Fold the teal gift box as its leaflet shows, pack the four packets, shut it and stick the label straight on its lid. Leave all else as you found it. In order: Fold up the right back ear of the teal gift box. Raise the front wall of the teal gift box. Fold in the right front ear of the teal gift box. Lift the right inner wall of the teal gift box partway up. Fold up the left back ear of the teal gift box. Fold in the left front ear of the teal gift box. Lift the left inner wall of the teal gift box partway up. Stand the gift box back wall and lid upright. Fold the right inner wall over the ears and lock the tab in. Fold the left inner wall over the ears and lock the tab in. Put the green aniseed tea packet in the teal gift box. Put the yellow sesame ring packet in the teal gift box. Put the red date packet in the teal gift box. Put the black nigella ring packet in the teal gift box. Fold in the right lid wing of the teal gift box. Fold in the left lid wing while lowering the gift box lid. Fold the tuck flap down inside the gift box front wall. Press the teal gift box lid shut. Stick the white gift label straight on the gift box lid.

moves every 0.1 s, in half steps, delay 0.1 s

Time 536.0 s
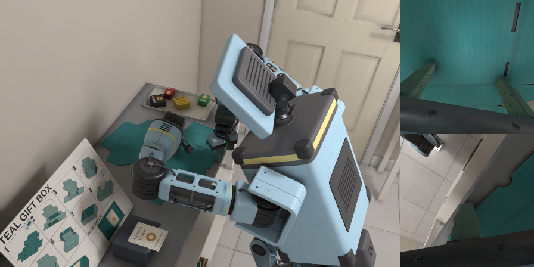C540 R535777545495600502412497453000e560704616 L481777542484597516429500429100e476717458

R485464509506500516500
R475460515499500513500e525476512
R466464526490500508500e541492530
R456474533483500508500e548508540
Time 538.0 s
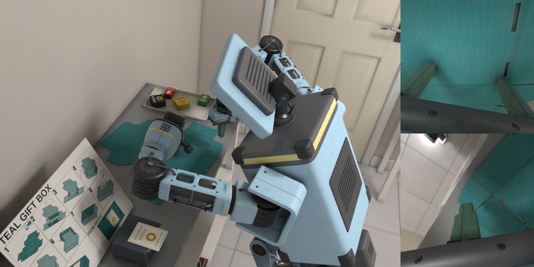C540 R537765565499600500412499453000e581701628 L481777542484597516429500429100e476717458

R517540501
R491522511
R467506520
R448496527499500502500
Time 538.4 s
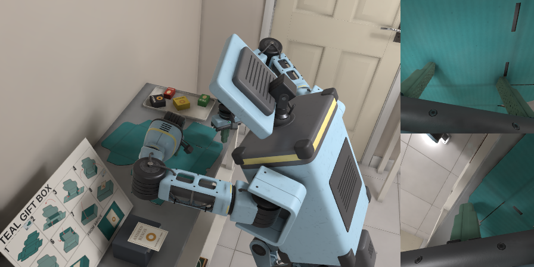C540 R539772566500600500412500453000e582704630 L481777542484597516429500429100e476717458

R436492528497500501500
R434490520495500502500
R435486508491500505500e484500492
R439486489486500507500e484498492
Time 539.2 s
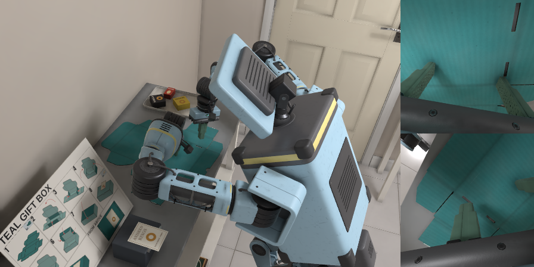C540 R516768563492598484413485454000e575707627 L481777542484597516429500429100e476717458

R511520439489500506500
R517516459e490500493
R510504483500498500500
R498480510503494499500
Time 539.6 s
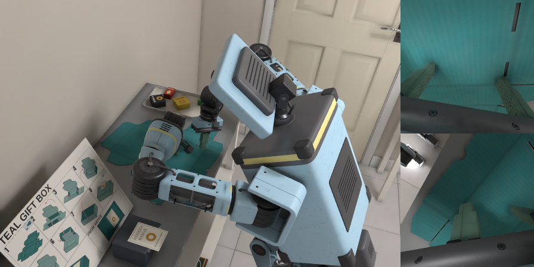C540 R518770551488597477413479455000e571709625 L481777542484597516429500429100e476717458

R489460533504490500500
R501448545507486499500
R519450546510484498500
R518462541510486498500
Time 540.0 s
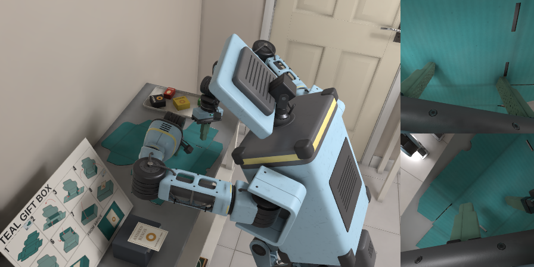C540 R519761558490598481417481447000e574705626 L481777542484597516429500429100e476717458

R508480539508486497500
R488500545509484495500
R466518555511482496500e494506499
R449532569511478494500e481510493
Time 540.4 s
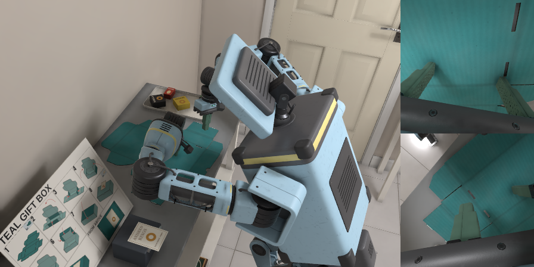C540 R519758568494599487424487436000e579704628 L481777542484597516429500429100e476717458

R438538582514474493500e474514490
R434540586514472493500
R434538586516472494500
R440534578515476496500
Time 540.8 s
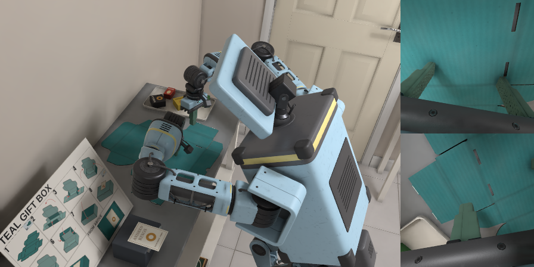C540 R506766585500600496438497421000e573707626 L481777542484597516429500429100e476717458

R449530567512480497500
R466536546511486496500
R478544525508490497500
R490548508505496498500
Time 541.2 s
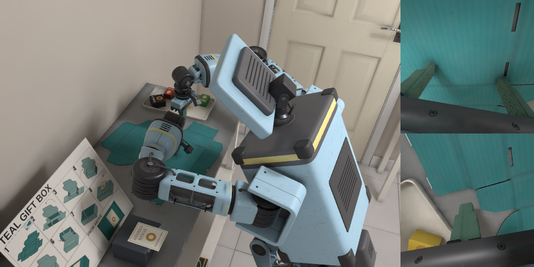C540 R497773597503600505450506414000e567711623 L481777542484597516429500429100e476717458

R497544501505500498500e491508496
R498528499
hold
hold
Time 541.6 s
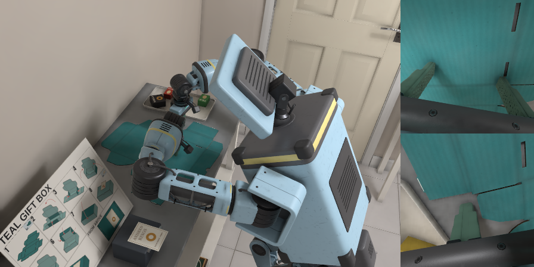C540 R496780597504600508450509414000e565713622 L481777542484597516429500429100e476717458

R498508499
R500512500
hold
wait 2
R489508491501498498500
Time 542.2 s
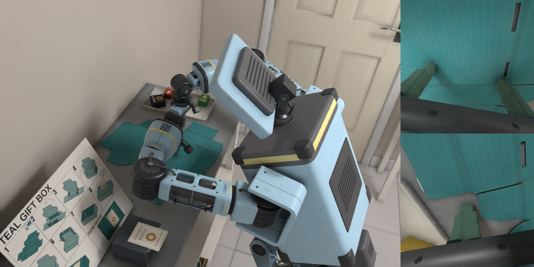C540 R496780597503600508450509414000e565713622 L481777542484597516429500429100e476717458

R479504484502496496500
R480504482
R487504490
hold
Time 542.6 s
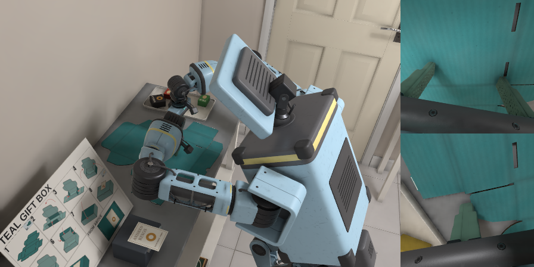C540 R494780595505599509452511413000e562713620 L481777542484597516429500429100e476717458

R492502494498500504500
R492498494490500508500
R492494494479500512500
R490490493474500512500
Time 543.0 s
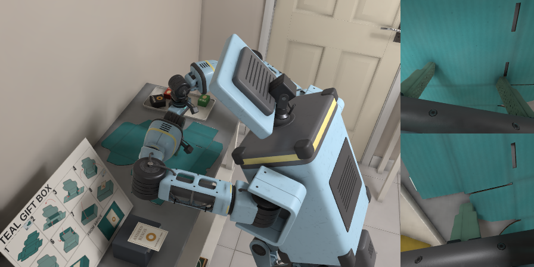C540 R494780595502600505452506413000e563714621 L481777542484597516429500429100e476717458

R489486491477500511500
R488476488485502517500
R488466483494502522500
R484462473495500520500
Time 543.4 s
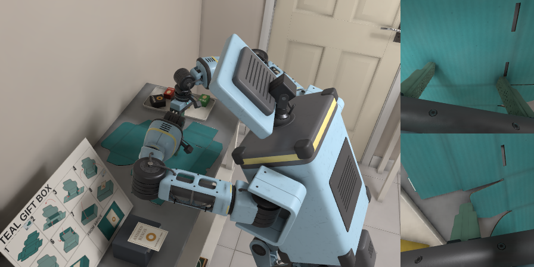C540 R494775595492599493451490413000e569715625 L481777542484597516429500429100e476717458

R478464461492500514500
R471472449490500508500 L499534497497500497500
R467486443490500507500
R468498446489500506500e475496482
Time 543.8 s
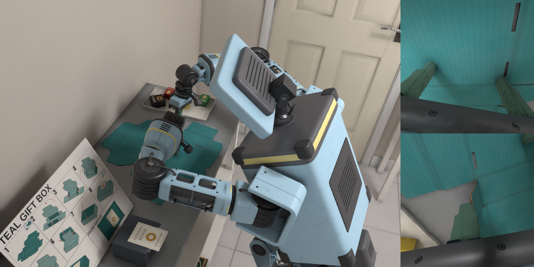C540 R489767586483598488453481414000e570713625 L481778542484598515429500429100e476717458

R470510446489500506500e474502484
R472524452489500506500
R474536457491500505500
R479548468494500504500
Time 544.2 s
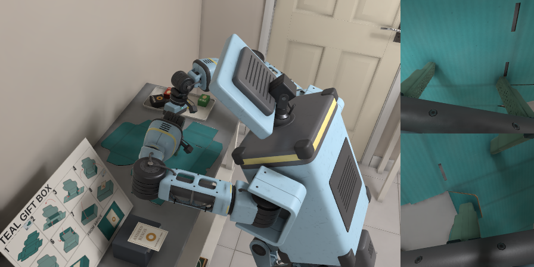C540 R484770574479596480453473416000e564714622 L481778542484598515429500429100e476717458

R486550478
R494526493498500499500
R499490506502500496500
R505452522505500494500
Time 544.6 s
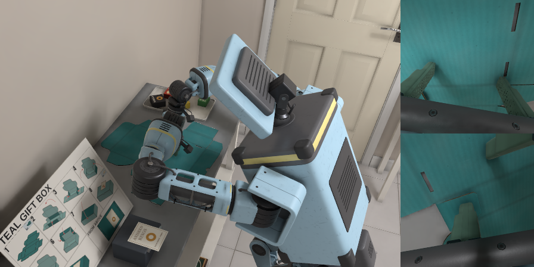C540 R482777570478595479454471416000e561719620 L481778542484598515429500429100e476717458

R514426537508500493500
R528430550510500492500
R538450555512500488500
R547470550510500487500e534472518
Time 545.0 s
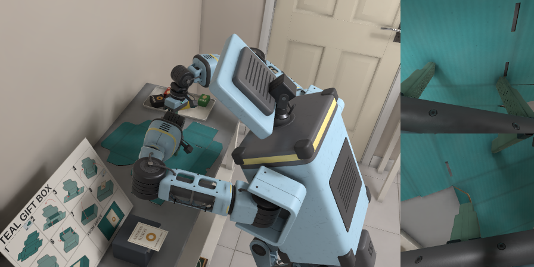C540 R487763579484598486452479415000e564711621 L481778542484598515429500429100e476717458

R552482539508502486500e534478518
R553492513508506488500e527482513
R554500483506512492500e524488511
R561506458505520494500e521484507
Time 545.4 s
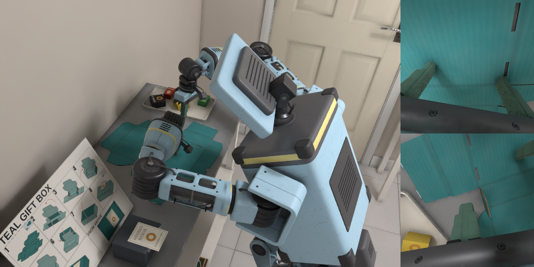C540 R499759584492599493448489415000e571706625 L481778542484598515429500429100e476717458

R571508440504524495500
R579510433504526495500
R581508434502526496500
R581508434502526496500e504480495
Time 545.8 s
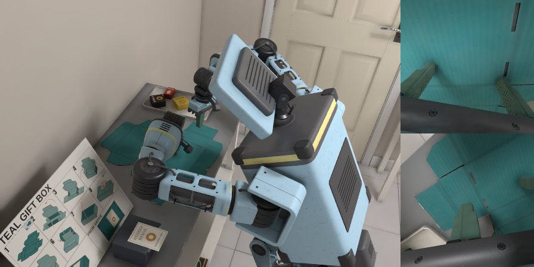C540 R516760571494600498433494426000e575703626 L481778542484598515429500429100e476717458

R579508433503526495500e494474489
R568514434502526492500e480478482
R554526435500524491500e465490475
R534542432496522489500e449502468
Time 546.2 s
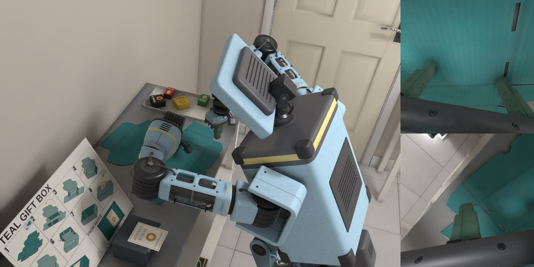C540 R533762557497600501420498440000e574698624 L481778542484598515429500429100e476717458

R516552432494518489500
R504556449493514490500
R501556474495508491500
R499552493496504494500
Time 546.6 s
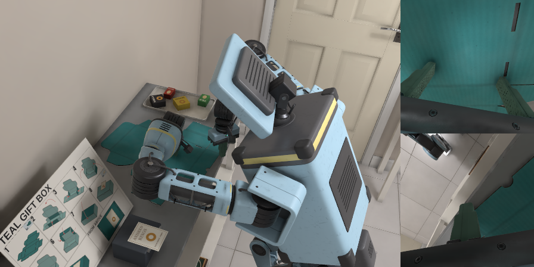C540 R538774544505600498413503451000e563701617 L481778542484598515429500429100e476717458

R497544501497502497500
R497526503499500497500
hold
hold
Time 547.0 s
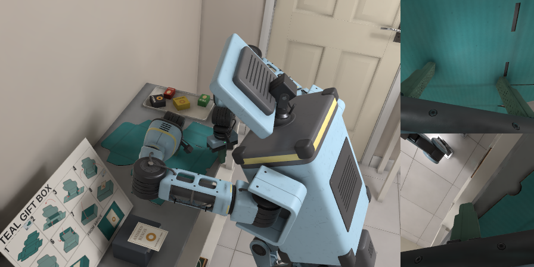C540 R538780544507600497412505452000e560706616 L481778542484598515429500429100e476717458

R485508509497500497500
R476506513
R474506514
R482506510
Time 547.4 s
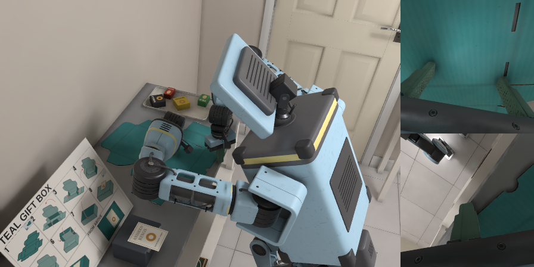C540 R536780545509599495413506452000e560707617 L481777542484597516429500429100e476717458

R488506508503502503500
R489506506504500506500
R490504507502500505500e503488499
Re503490499
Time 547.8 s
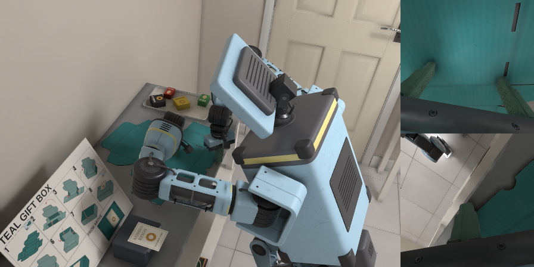C540 R535780545507600496413504452000e560707617 L481778542484597516429500429100e476717458

hold
hold
R491504505507500510500
R490502507510500518500
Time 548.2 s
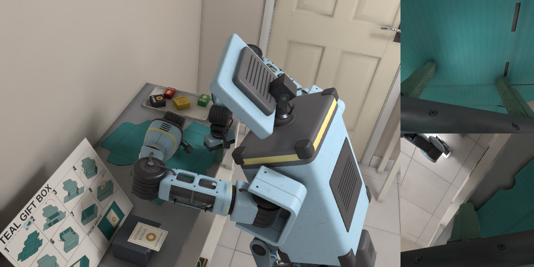C540 R535780545506600497412503452000e560706617 L481778542484597516429500429100e476717458

R490498507510500518500
R491492505507500514500
R491488505506500511500
R491488505506500511500
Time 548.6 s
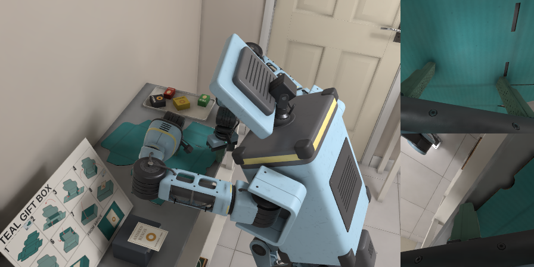C540 R535779545494600502412496452000e560703615 L481778542484598515430500429100e476717458

R491492505
hold
hold
R489490504503500503500
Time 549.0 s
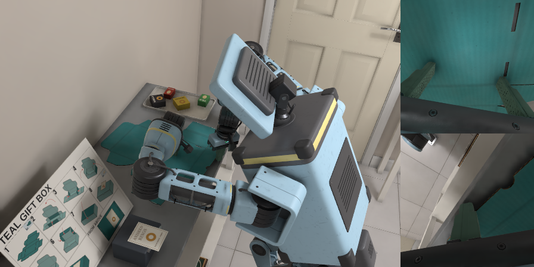C540 R534778545491600504413494452000e560702615 L481778542484598515430500429100e476717458

R486482507503500508500
R477466511499500511500
R467452520495500511500
R456454528491500511500
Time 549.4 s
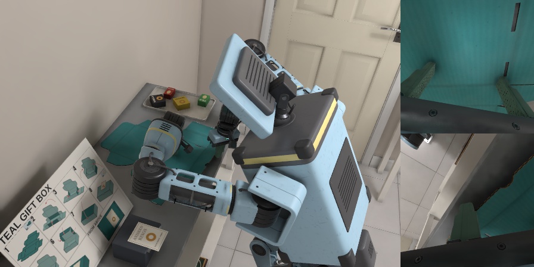C540 R533773547487599504413490452000e562700615 L481777542484597515430500429100e476717458

R449466534486502511500
R447484539483502512500e544516533
R443502542484500510500e540522534
R445514538490500508500
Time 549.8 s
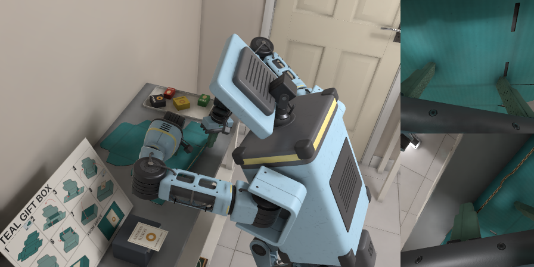C540 R523767553480598493414479454000e571700623 L481777542484597516431500428100e476717458

R447524533494500504500
R454536527
R466540522
R486528516503500497500
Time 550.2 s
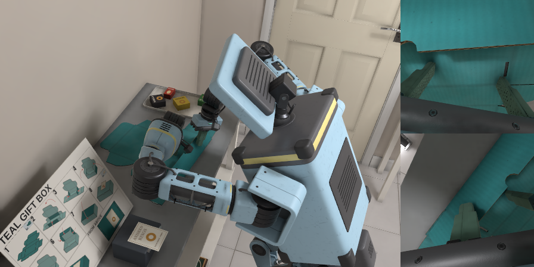C540 R513772558477597488415474455000e573706626 L481777542484597515431500428100e476717458

R509510515505500494500 L502534496
R540490523508502484500
R570468530511502476500
R578454527513498477500e533458504
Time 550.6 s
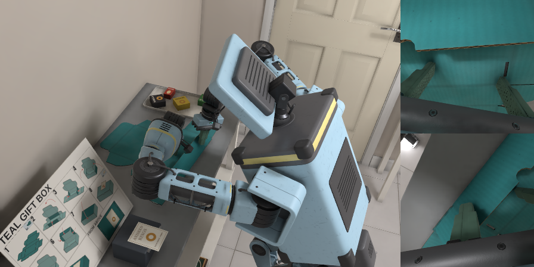C540 R519770561484598492413482454000e574706626 L481778542484597515431500428100e476717458

R574458521512498479500
R561480517508500482500
R548504511506500487500
R541532506
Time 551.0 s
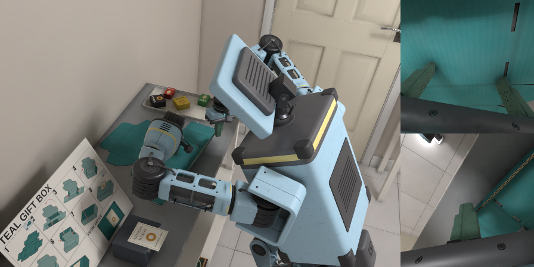C540 R534764565497600499412497453000e580700628 L481778542484597515431500428100e476717458

R535550501502498496500
R516542503
R494522508
R469506519e496500498
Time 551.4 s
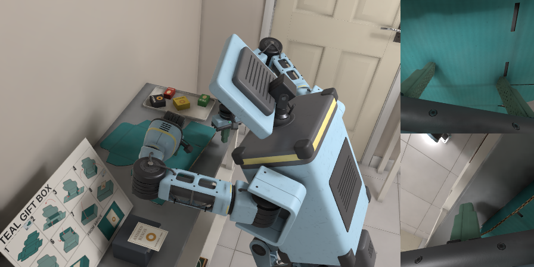C540 R540772566500600500412500452000e582704630 L481778542484597515431500428100e476717458

R448498527e491498496
R436492528497500501500e489500495
R435488523495500502500e487500494
R435486508491500505500
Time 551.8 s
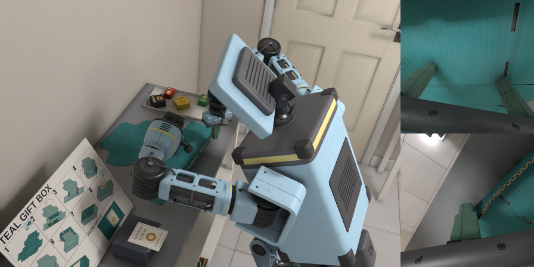C540 R529771571499600499412499452000e580704629 L481778542484597515431500428100e476717458

R437484489486500507500
R445488472482500510500
R454492457482500511500
R469502442482500511500
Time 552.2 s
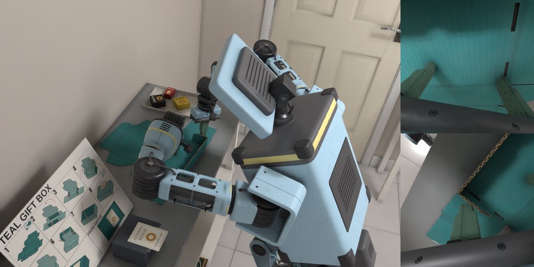C540 R517768567494599488413489453000e576705627 L481778542484597515431500428100e476717458

R486510434482500510500
R508518440489500506500e485506493
R519518454495500502500e488498492
R513506477497498501500
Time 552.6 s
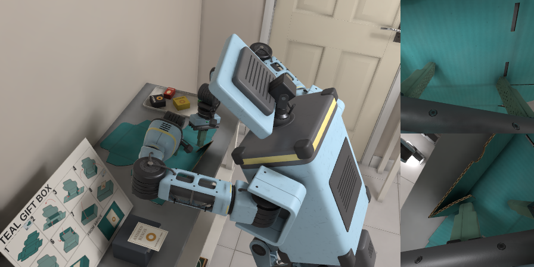C540 R516770554488597478414479454000e572708625 L481778542484597515431500428100e476717458

R503490503500496500500
R495466526504492500500
R494450541507488499500
R510448546510486498500
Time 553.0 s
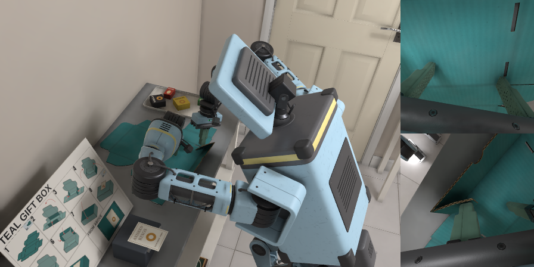C540 R517765555489597479416480450000e572706625 L481778542484597515431500428100e476717458

R526456545511484496500
R529478546511482496500
R523500555511480496500e535498516
R522524572511476494500e539510520
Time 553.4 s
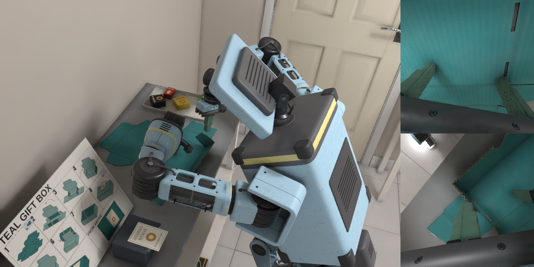C540 R522758566493599486423485438000e580703628 L481777542484597515431500428100e476717458

R523538590514474493500e543520522
R527544600516472494500e549524523
R527542600516470494500
R524536592514472493500
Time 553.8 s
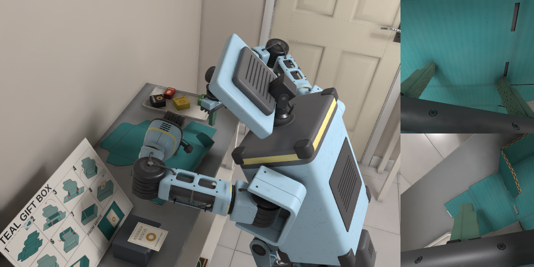C540 R528766586499600495437496422000e589706633 L481778542484597515431500428100e476717458

R520534577514476493500
R513538552511484494500
R505544527508490497500
R499546511506496496500
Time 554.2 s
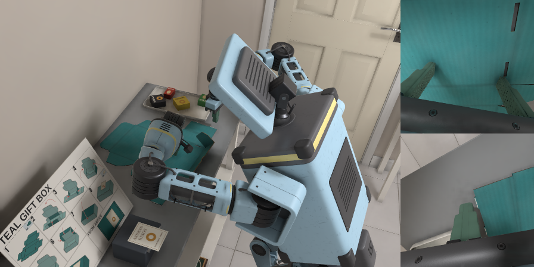C540 R532774600502600505450505413000e597711636 L481778542484597515431500428100e476717458

R497542501505500498500e486508498
R496526498503500499500e490500498
hold
hold
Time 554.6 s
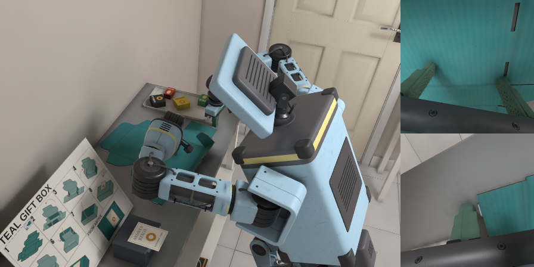C540 R532780601503600508451508413000e595713636 L481777542484597515431500428100e476717458

hold
R483508494503498499500
R472506489503494497500
R474506490
R485506495
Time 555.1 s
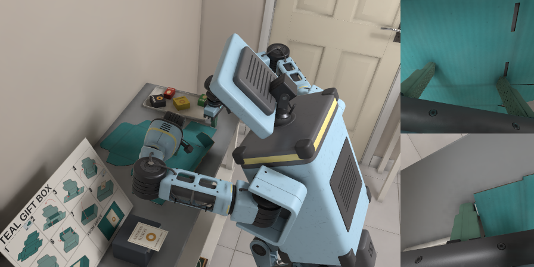C540 R530780600505599510453511412000e591712635 L481777542483597516431500428100e476717458

R486506496493500506500
R486504496488500508500
R487500494483500512500
R487496494481500513500
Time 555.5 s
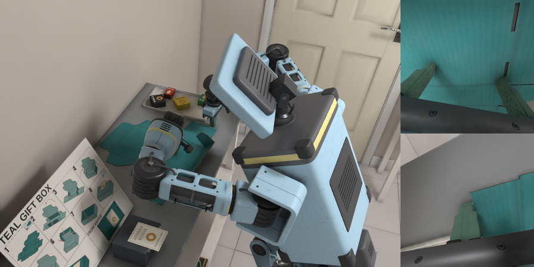C540 R530780599504600506454507412000e592713635 L481777542484597516431500428100e476717458

R487488494480500511500
R485484493484502510500
R485488493490502507500
R487494494496500505500
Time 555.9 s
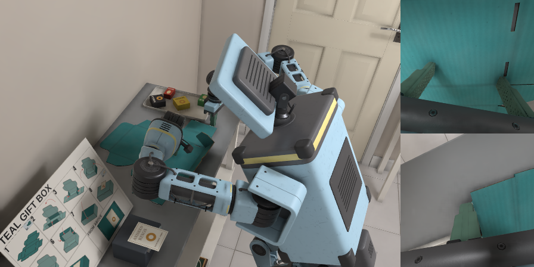C540 R529778599498600494454494412000e599715637 L481777542484597515431500428100e476717458

hold
hold
R490488489496500505500
R491476485493500506500
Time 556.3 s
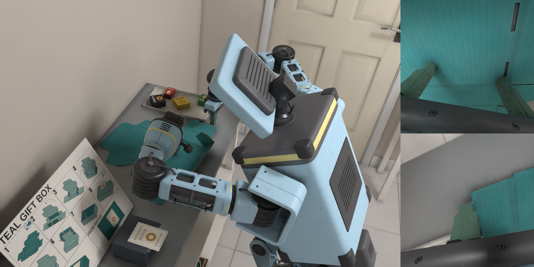C540 R529777599498600493454493412000e599715637 L481777542484597515431500428100e476717458

R489470480491500505500
R487470476491500505500
R481472469491500505500
R482476467491500505500
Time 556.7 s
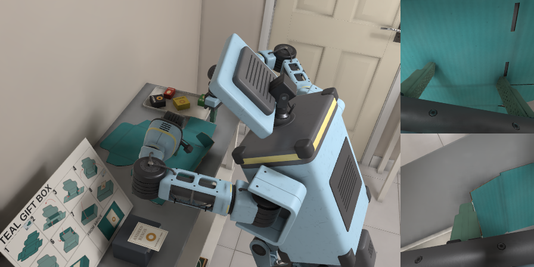C540 R528771597495599490454489412000e600713637 L481778542484597515430500428100e476717458

R494486493495500502500
R511502525498500499500e525496503
R517522539501500498500e532506506
R513540534503500499500e522518506
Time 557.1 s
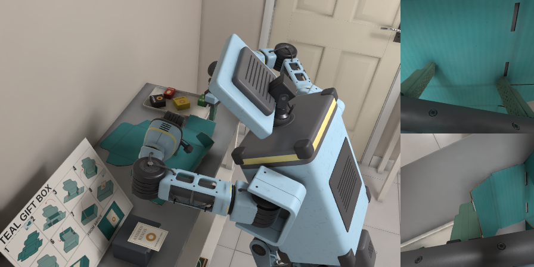C540 R528768597494599487454486412000e601712637 L481778542484597515430500428100e476717458

R504554520505500498500e501520503
R499558506506500496500e487512499
R493536492505500498500e481504498
R490506484e481502498
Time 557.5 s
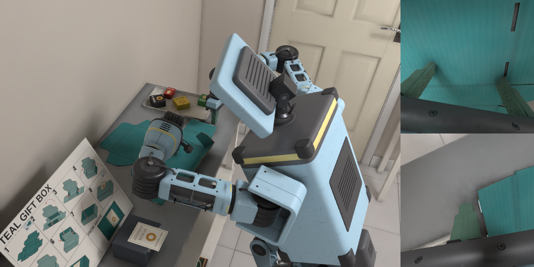C540 R530778601496599491454490412000e603715638 L481778542484597515430500428100e476717458

R489482482498500504500e493492497
R490468484497502507500e506492501
R488458479498502514500e509492500
R483454470499502517500e507484499
